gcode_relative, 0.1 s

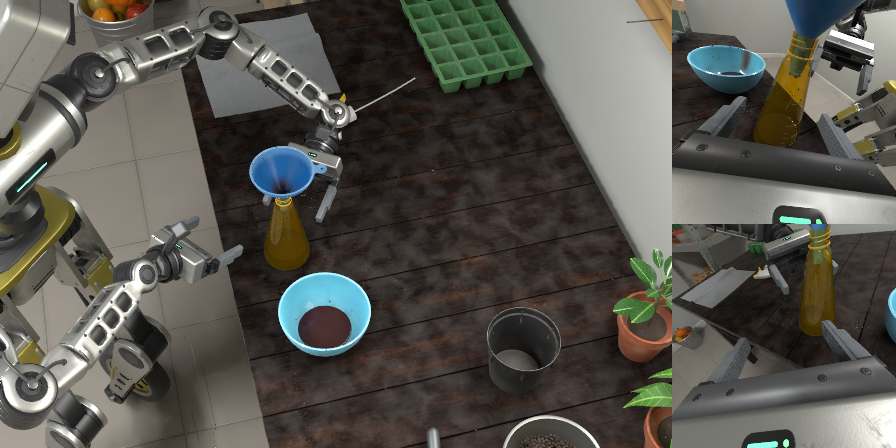R 330 184 117, 12 91 -40, 99 -13 1, 100. L 416 329 108, 14 -95 -26, -99 -15 0, 101. Camera 1106 -677 1638, -31 52 -79, 86 51 0

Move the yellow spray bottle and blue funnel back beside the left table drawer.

T2 G91 G1 X1.6 Y-10.4 Z-3.0 A0.0 B0.0 C0.0 S95.3
